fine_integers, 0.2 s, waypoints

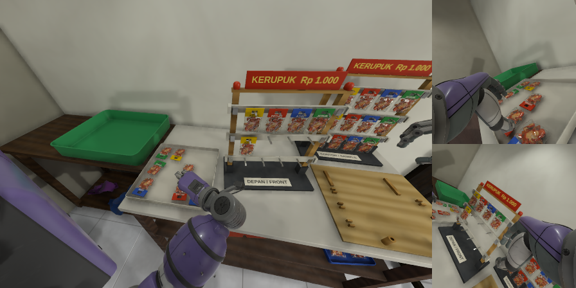R 616 -242 1043, 23 36 -91, 48 77 42, 30, tips 15 24 124, 21 69 125, 3 69 125, -12 70 121. L 399 276 818, 26 48 -84, -3 -86 -51, 56, tips 15 -11 124, 24 -83 126, 6 -83 126, -10 -40 66. Base. Head 29 40. Camera 175 42 1271, 67 37 -64, 49 -87 0
61551,-24181,104283,8102,28397,6278,3007,1466,2429,12396,2100,6924,12511,346,6948,12527,-1229,6976,12142,39883,27600,81776,-25949,1283,-3270,5627,1457,-1145,12441,2423,-8272,12558,602,-8272,12570,-1002,-4003,6561,0,0,0,5109,6998

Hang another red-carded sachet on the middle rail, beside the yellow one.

61564,-24199,104283,8101,28396,6274,3006,1460,2352,12397,2100,6993,12556,348,6963,12533,-1281,6969,12197,38300,29598,80773,-27701,-1484,-4155,5645,1461,-1131,12440,2421,-8289,12559,600,-8269,12574,-1005,-4017,6522,5,-7,0,5123,6989
